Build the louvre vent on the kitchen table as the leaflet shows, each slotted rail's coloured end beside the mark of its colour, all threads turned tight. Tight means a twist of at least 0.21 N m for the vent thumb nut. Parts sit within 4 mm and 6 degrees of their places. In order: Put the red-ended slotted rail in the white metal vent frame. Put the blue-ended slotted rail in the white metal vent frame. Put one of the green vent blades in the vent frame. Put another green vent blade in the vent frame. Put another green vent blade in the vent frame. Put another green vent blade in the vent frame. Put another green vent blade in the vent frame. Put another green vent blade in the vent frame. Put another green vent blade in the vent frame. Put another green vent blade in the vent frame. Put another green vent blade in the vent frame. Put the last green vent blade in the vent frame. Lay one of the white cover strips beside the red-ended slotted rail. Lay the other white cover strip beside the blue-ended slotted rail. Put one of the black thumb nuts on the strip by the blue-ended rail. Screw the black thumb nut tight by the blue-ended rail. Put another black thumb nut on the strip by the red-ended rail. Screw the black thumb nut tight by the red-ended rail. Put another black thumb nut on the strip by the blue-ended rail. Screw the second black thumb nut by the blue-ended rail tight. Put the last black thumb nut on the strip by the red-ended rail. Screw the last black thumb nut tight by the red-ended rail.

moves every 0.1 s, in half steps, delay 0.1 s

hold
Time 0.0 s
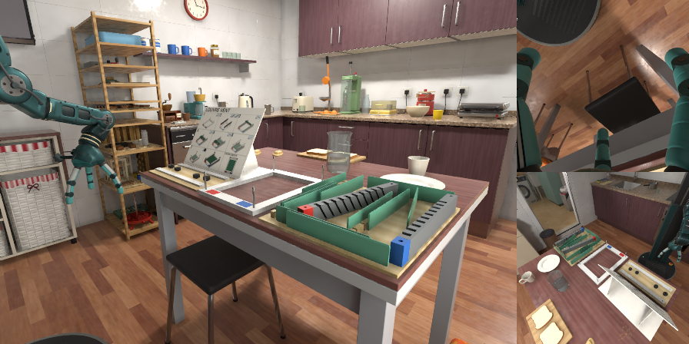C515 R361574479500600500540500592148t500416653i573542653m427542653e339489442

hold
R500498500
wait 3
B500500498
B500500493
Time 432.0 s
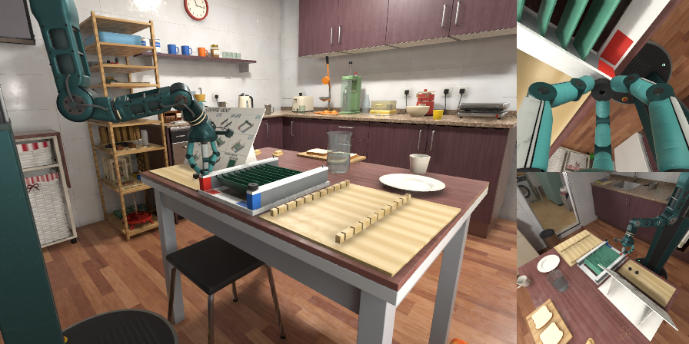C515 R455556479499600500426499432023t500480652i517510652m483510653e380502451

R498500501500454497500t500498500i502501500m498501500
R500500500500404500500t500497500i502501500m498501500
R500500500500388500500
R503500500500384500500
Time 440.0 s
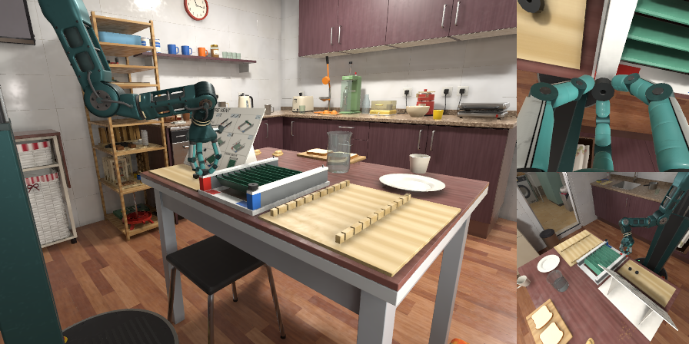C515 R455556479501600500546500411024t500479654i518510654m482510654e397499453

R500500500500606500500t500508496i490494495m511493494
R499500498500614500500t500511495i487493493m514492492
R500498500500616500500i488493494m513492493
R500498500499616498500t500507497i492495496m509495496
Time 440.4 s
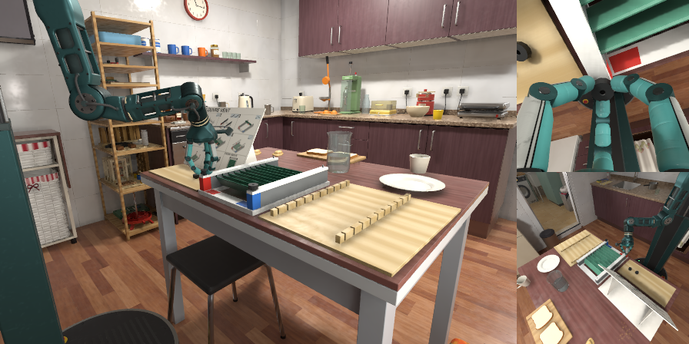C515 R455557479499600500476499403022t500480652i517510652m484509652e388501452

R500498500499610498500t500502499i498499499m502499499
R500498500500598497500t500499500i501500500m499500500
R500498500500530497500t500498500i502501500m499501500
R498500501499454498500t500498500i502501500m498501500
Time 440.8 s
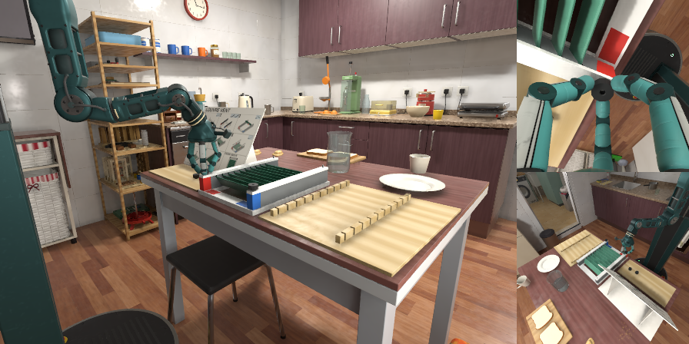C515 R455557479499600500422499438024t500479653i517510653m482510653e378502450

R500500500500404500500t500497500i502501500m498501500
R500500500501388502500
R503500500501386502500
R501500502500384500500t500502500i499499500m502499500
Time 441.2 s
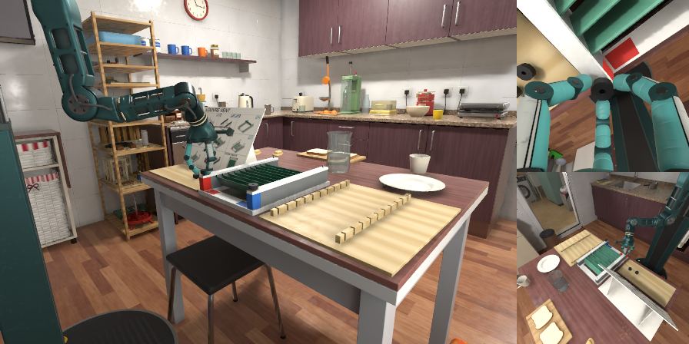C515 R455556479500600499470499405030t500476653i520511653m480511653e383502451

R500500500501384502500t500506500i495497500m506497500
R500500500501386502500
R500498500501448502500t500506500i495497500m506497499
R500500500500536503500t500503498i496498498m505497497
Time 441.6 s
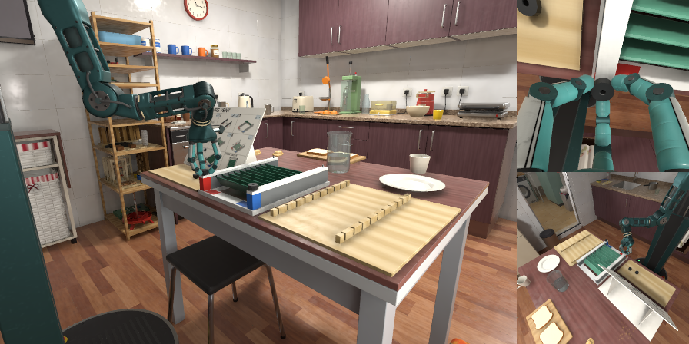C515 R455556479501600500546500411024t500479653i518510653m482510654e396500453

R500500500498596501500t500506496i492495495m510494494
R500500500500614500500t500510495i488493493m514492492
R498500501500616500500
R500498500500616500500t500508497i490494495m512493494
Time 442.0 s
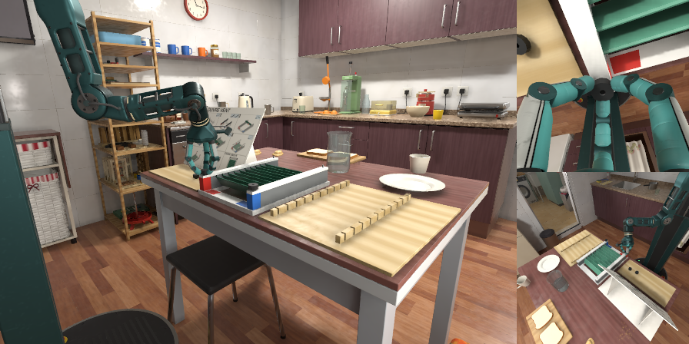C515 R455557479499600500484499401022t500480652i517510652m484509653e389501452

R500498500499612498500t500503499i495497498m505497498
R500498500500608497500t500499500i501500500m499500500
R500498500500562497500t500499500i501501500
R500500500500482497500t500498500i502501500m499501500
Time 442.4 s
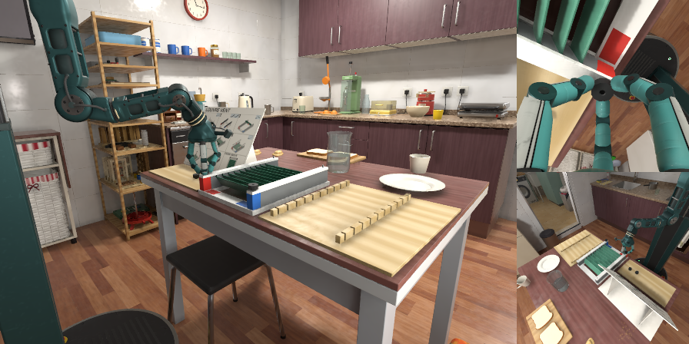C515 R455557479499600500425499434024t500479653i517510653m483510653e378502451

R500500500500420500500t500498500i502501500m498501500
R500502500500392500500t500498500
R501500502500386500500
R500500500500384500500m498501500
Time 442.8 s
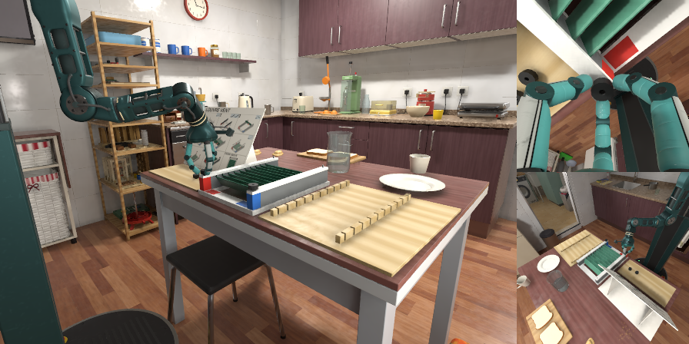C515 R455557479500600500463500407029t500476653i520511653m480511653e382502451

R500498500501384502500t500505500i495497500m506497499
R500500500501384502500t500506500
R501500502500402503500
R500500500500442503500t500502499i497498498m503498498
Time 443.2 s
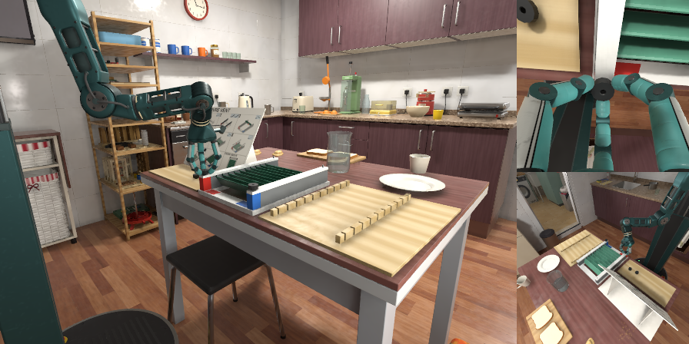C515 R455557479501600500532500405025t500479653i518510653m482510653e395500453

R500500500t500505497i492495496m508496496
Rt500509495i488493493m512493493
Rt500510495i487492493m513492493
R500500500500518500500
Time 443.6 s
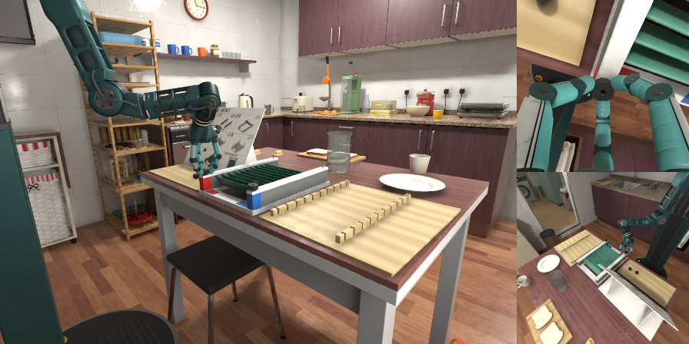C515 R455557479500600500555500417023t500480652i517510653m483510652e399499454

R500498500500558500500
R500498500499596498500
R500498500499614498500
R500498500500616500500
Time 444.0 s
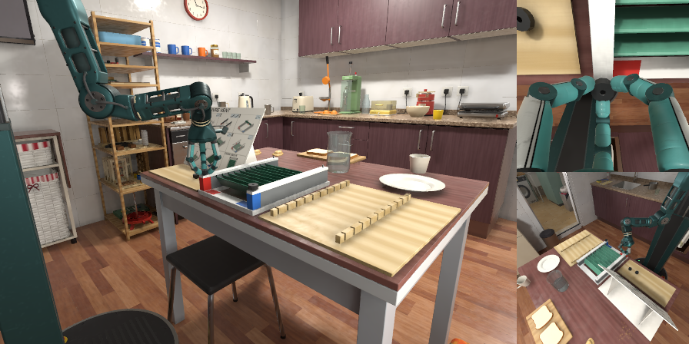C515 R455557479500600499512499401022t500480652i517510652m483510652e394500453

R500498500500614500500
R500500500500612500500t500506498i492496497m508496497
R500498500500610497500t500501500i499499500m501499500
R500498500500588497500t500499500i501500500m499500500
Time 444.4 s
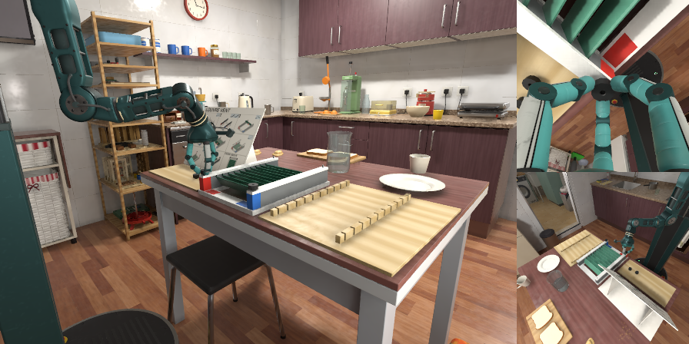C515 R455557479499600500437499422023t500480652i517510653m483510653e381502451

R500500500500516497500t500499500i501501500m499501500
R498500501500442500500t500498499i502501499m499501499
R500502500500398500500m499501499
R500500500500386500500t500499500
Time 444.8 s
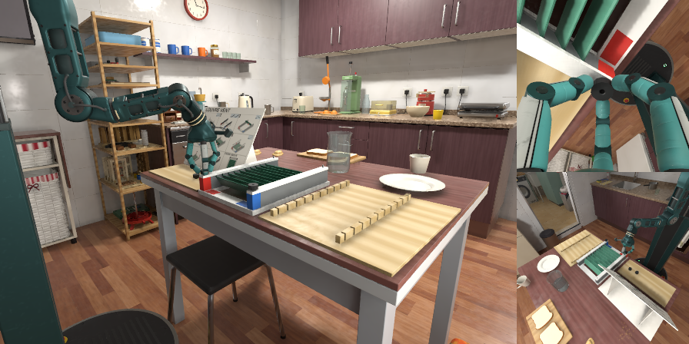C515 R455556479500600499438500421027t500477652i519511653m481511653e379502451

R500500500501386502500t500499500i501501500m499501500
R501498502501384502500t500501500i499499500m502499500
R501500502501384502500t500504500i496498500m504498500
R500500500501394502500
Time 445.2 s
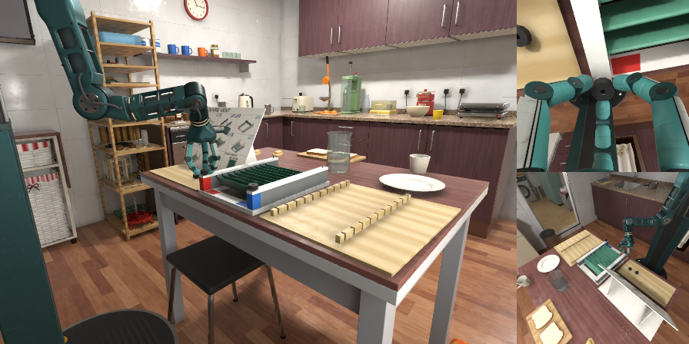C515 R455557479501600500515500401028t500477652i519511652m481511652e390501452

R500500500500466503500t500504500i500500501m499500500
R500500500498552501500t500501499i497498498m503498498
R499500498498604501500t500504498i493496496m508495496
R499500498500614500500t500508496i489494494m513492494
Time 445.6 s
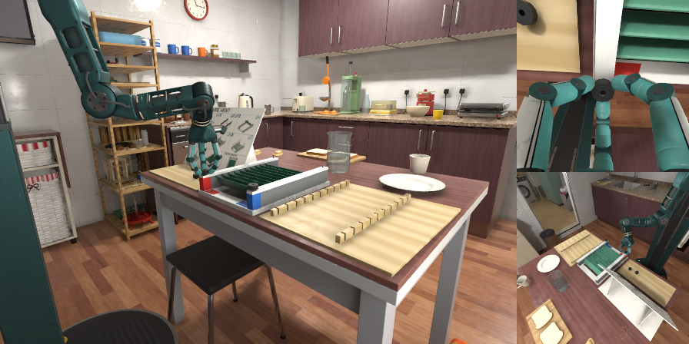C515 R455557479500600500520500402025t500479652i518510653m481511653e395500453

R499500498500616500500t500509496i489494494
R500498500499616498500t500507497i491495496m509495496
R500498500499612498500t500503499i497498499m503498499
R500498500500606497500t500499500i501500500m499500500
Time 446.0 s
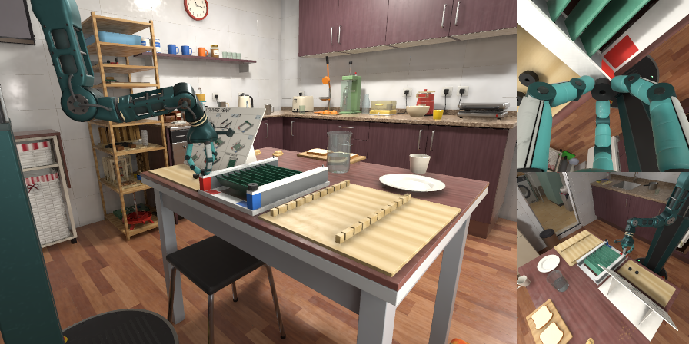C515 R455557479499600499443499418023t500480652i517510652m483510652e382502451

R500498500500548497500t500498500i502501500m498501500
R498500501500466497500t500498500
R500502500500410500500
R502502499500390500500
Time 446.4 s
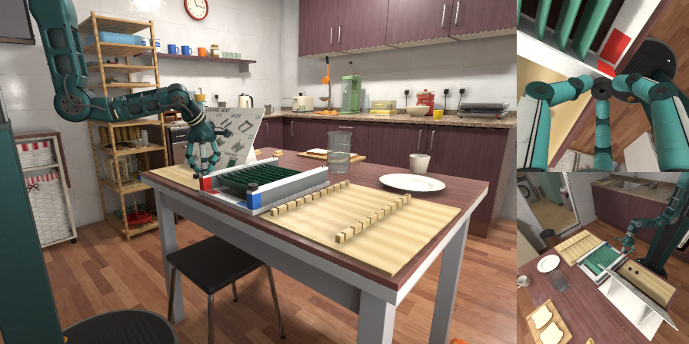C515 R454557479500600500433500426027t500477652i519511652m481511652e378502450

R503498500500386500500
R501498502500384500500i501500500m499501500
R501498502501384502500t500505500i497498500m504498500
R500500500501386502500
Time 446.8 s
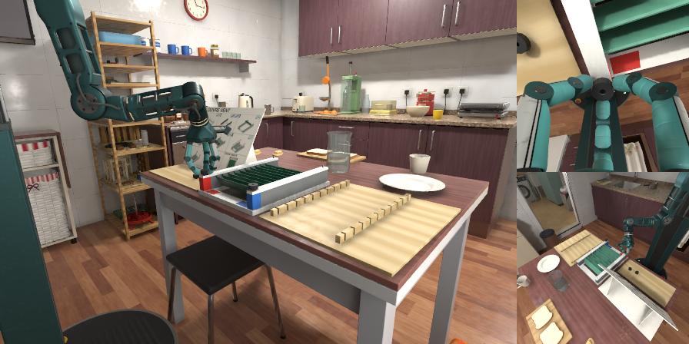C515 R455557479501600499506499400028t500477652i519511652m481511652e389501452

R500500500501408502500
R500500500500452503500t500501499i498499499m502499499
Rt500505497i493496496m507496496
Rt500508496i489494495m511493494
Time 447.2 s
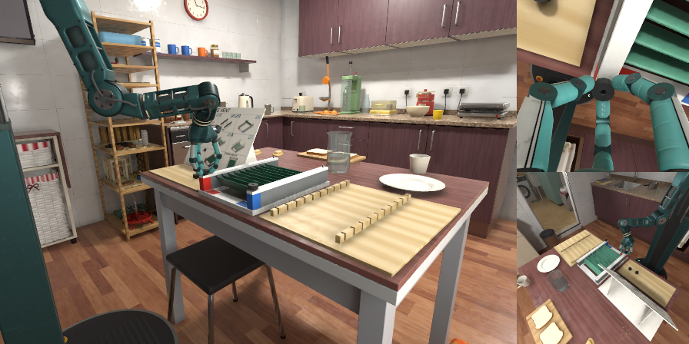C515 R455557479500600500555500416025t500479653i518511653m482510653e399499454

Rt500509496i489493494m512493493
R500498500500520500500t500510495i486492493m514492492
R500498500499556498500t500511495i485491492m515491492
R500498500499584498500t500512495m516491492
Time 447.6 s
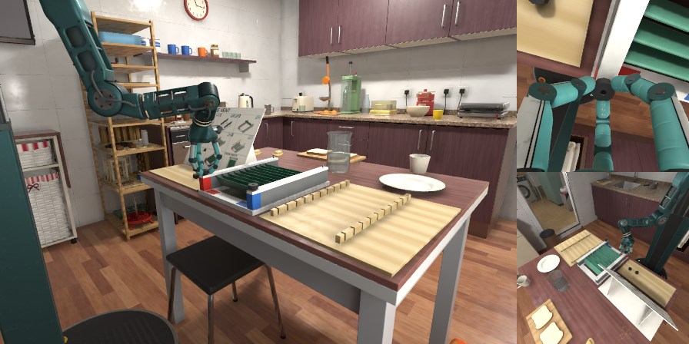C515 R455557479500600500547500412023t500481652i518510652m483510652e399499454

R500498500500594500500t500513494i483490490m518490490
R500498500502596499500t500514493i481489489m519489489
R500498500502596499500t500516492i479488488m521488487
R500498500499596498500t500517492i479488488m522488487
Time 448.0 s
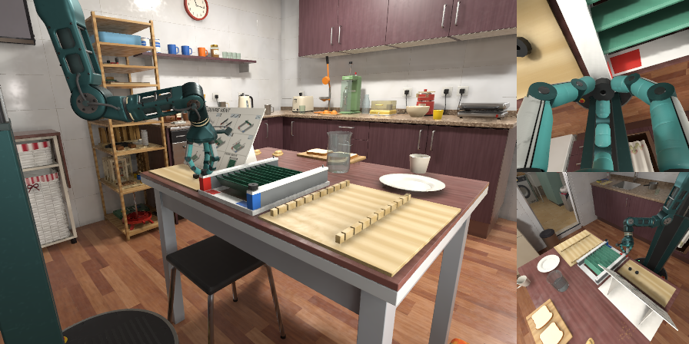C515 R455557479500600500483500401022t500481652i517510651m484509652e388501452

R500498500499596498500
R500498500500576497500
R500498500502540499500
R500498500500514500500
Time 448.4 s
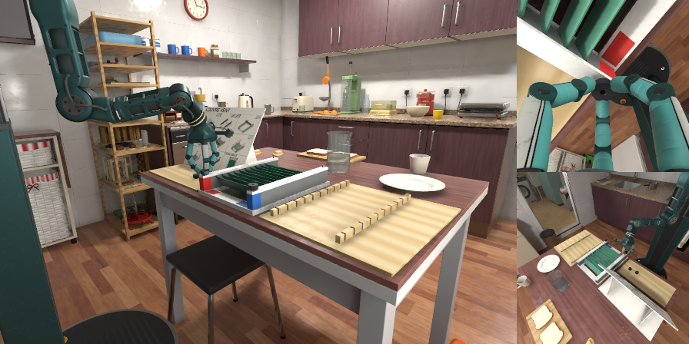C515 R455557479500600500433500426021t500481652i517510651m484509652e379502451

hold
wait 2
Rt500509496i489494494m511493494
Rt500501500i499500500m501500500
Rt500499500i501500500m499500500
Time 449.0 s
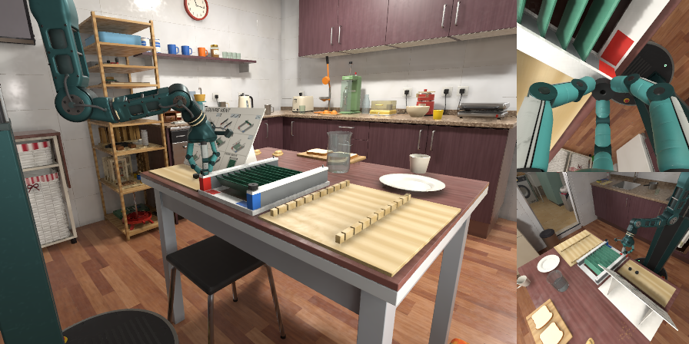C515 R455557479500600500431500427022t500481652i517510651m484509652e379502451

Rt500498500i501501500m499501500
Rt500498499i501501499m499501499
Rt500498499i502501499m499501499
hold
Rt500499500i501500500
R500500500500480500500m499501501
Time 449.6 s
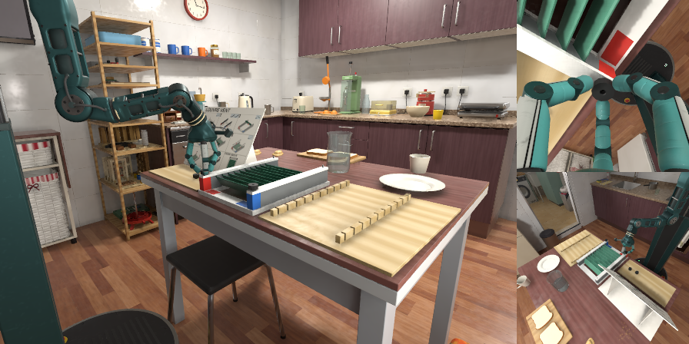C515 R455556479500600500431500428028t500477651i520511651m481511652e379502451

R499500498500444500500t500499501i501500501m498501501
R500500500500416500500
R500500500500406500500t500499501i501501501
R503500500500404500500
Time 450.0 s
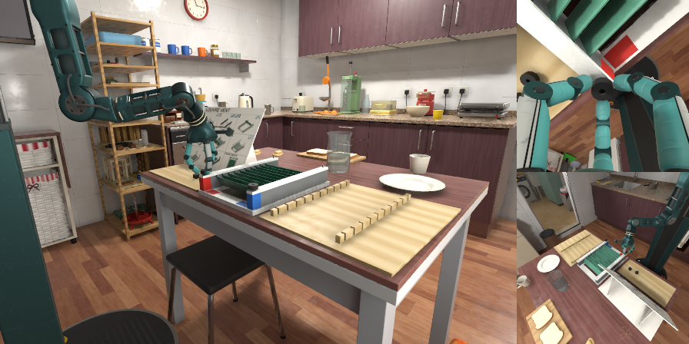C515 R455556479500600500451500413030t500477652i520512652m480512652e382502451

R502500499501404502500t500499500
R500500500501404502500
R500500500498406501500
R501500502498426501500
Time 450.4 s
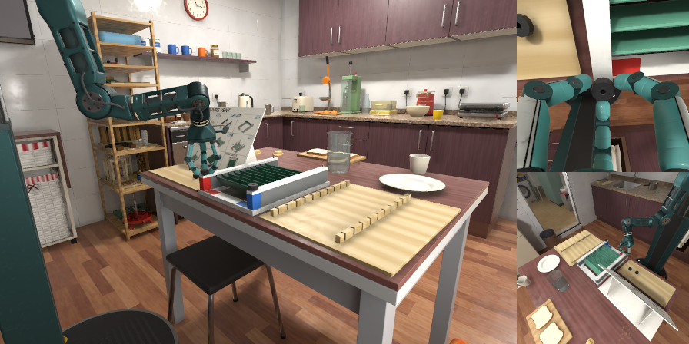C515 R455557479501600500524500403032t500475652i521512652m479512652e393500452

R501498502501460502500
hold
hold
Rt500505500i496498500m504497500
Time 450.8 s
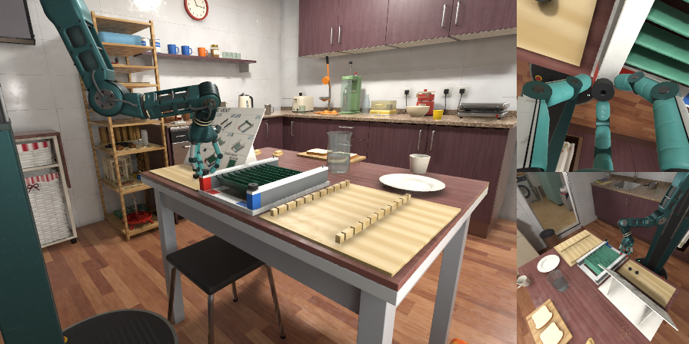C515 R455557479500600500555500417032t500475652i521512652m479512652e399499454

hold
Ri496498500m505497500
Rt500505500i500500499m505497500
Rt500504498i495497497m506497497
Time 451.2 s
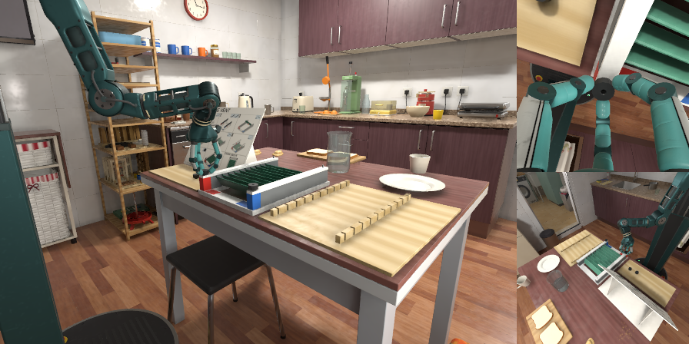C515 R455556479500600500555500417026t500479653i519511653m482510653e399499454

Rt500510495i486492493m514492492
Rt500512494i483490492m517490490
Rm516491491
R500500500500522500500t500512494i483490491m517490490
R500500500499558498500t500514493i482489490m519489489
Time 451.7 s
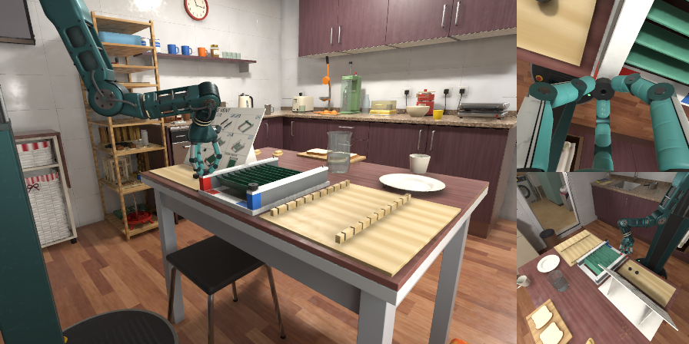C515 R455557479500600500554500416022t500481652i517510652m483510652e399499454

R500500500500586500500t500516492i480488488m521488487
R500500500500598500500t500516492i479488488m522487486
R500500500500600500500
R500500500500600500500
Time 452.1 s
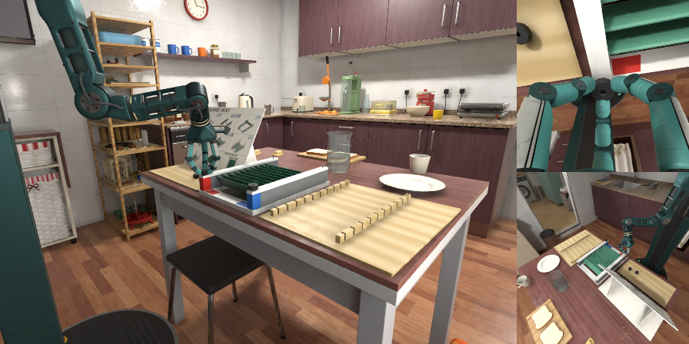C515 R455557479500600500498500400021t500481652i517510651m484509652e391501452

R500500500500600500500
R500500500499602498500
R502498499500582497500
R500498500500542497500
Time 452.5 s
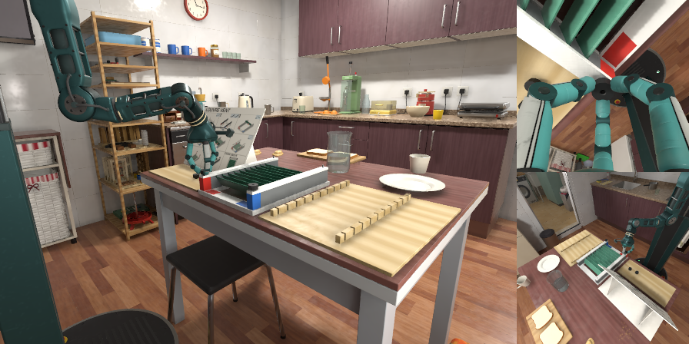C515 R455557479499600499435499424021t500481652i517510652m484509652e381502451

R500500500502514499500
R500500500500504500500
hold
hold
Rt500509496i489493494m511493494
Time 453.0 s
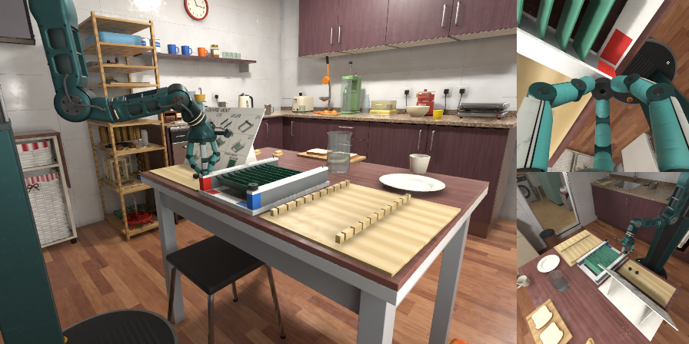C515 R455557479500600500428500430021t500481652i517510652m484509652e378502450

Rt500499500i499500500m501500500
Ri501500500m499500500
Rt500499500i501501500m499501500
Rt500499500i501501500m499501500
Rt500498500i502501500m498501500
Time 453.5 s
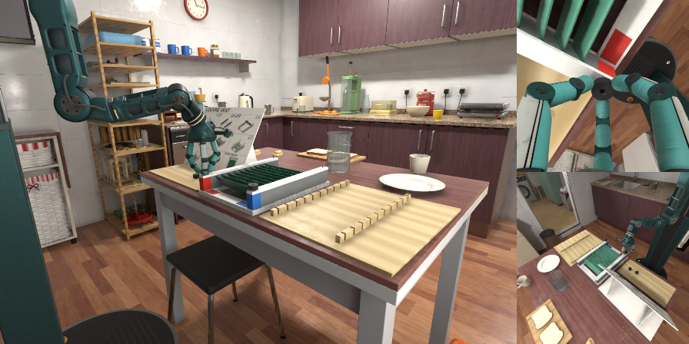C515 R455556479500600500428500431026t500478652i519511652m482510652e378502450

R500500500t500494500i505503500m494503500
Rm494504500
Rm496503500
hold
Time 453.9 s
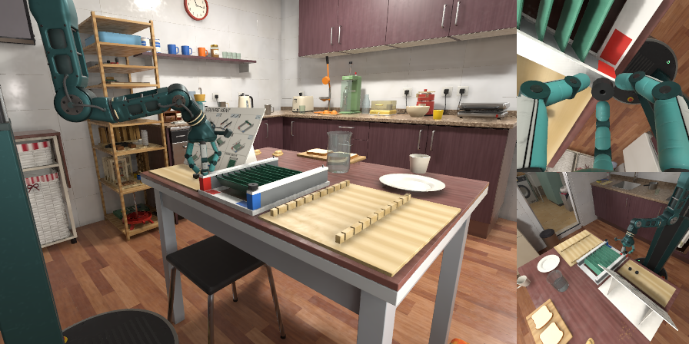C515 R455556479500600500427500431037t500473652i523513652m477513652e378502450

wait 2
R500488500
R500476500
R500458500
R500448500
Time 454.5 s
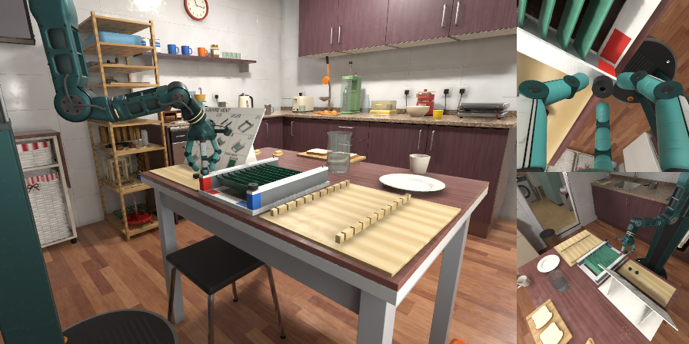C515 R455554479500600500427500431039t500472652i524514652m476514652e378502450

R500450500
R500466500
R500482500
hold
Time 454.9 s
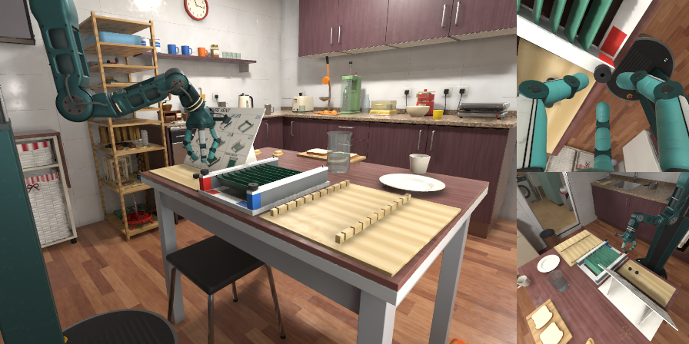C515 R455545479500600500427500431039t500472652i524514652m476514652e379502451

hold
hold
B500500498
B499500494
B499500486
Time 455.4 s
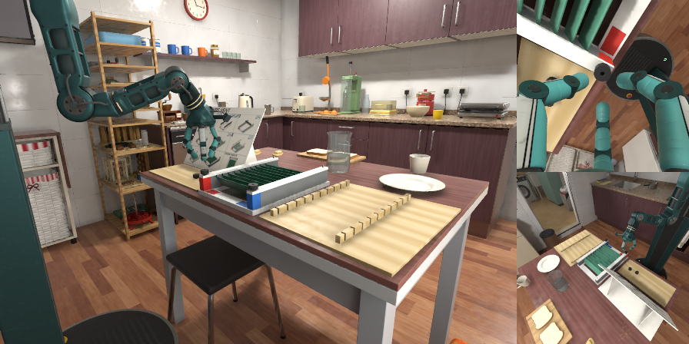C515 R455544479500600500427500431039t500472652i524514652m476514652e380502451

B498500478
R500500497 B497500471
B496500464
B496500457
